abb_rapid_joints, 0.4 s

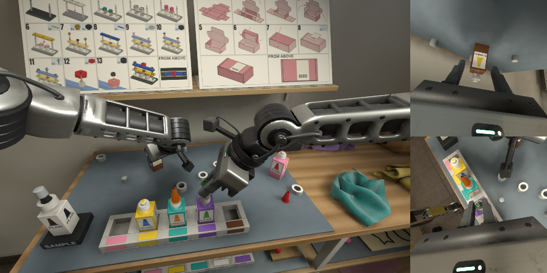R joints 106 47 -106 124 -86 47 6, 394 -48 149, 19 52 -83, 94 -34 0, 17. L joints 106 3 -127 76 -108 71 -67, 600 85 94, 57 36 -74, -54 84 0, 59. Torso joints 417. Base. Camera 129 -12 452, 84 -11 -53, -13 -99 0
T_ROB_R: MoveAbsJ [106.4,46.8,-106.2,123.7,-86.2,46.8,5.9], vmax, fine, tool0;
T_ROB_R: g_MoveTo 17.3;
T_ROB_L: MoveAbsJ [106.0,3.2,-127.4,76.3,-108.0,70.5,-67.5], vmax, fine, tool0;
T_ROB_L: g_MoveTo 59.3;
Set_torso [417.1];
Set_base [0.0,0.0,0.0];

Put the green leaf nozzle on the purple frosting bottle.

T_ROB_R: MoveAbsJ [106.0,47.1,-106.3,123.7,-86.6,46.3,5.7], vmax, fine, tool0;
T_ROB_R: g_MoveTo 14.3;
T_ROB_L: MoveAbsJ [105.2,3.4,-127.7,75.1,-108.2,69.8,-68.0], vmax, fine, tool0;
Set_base [-0.1,0.0,0.0];
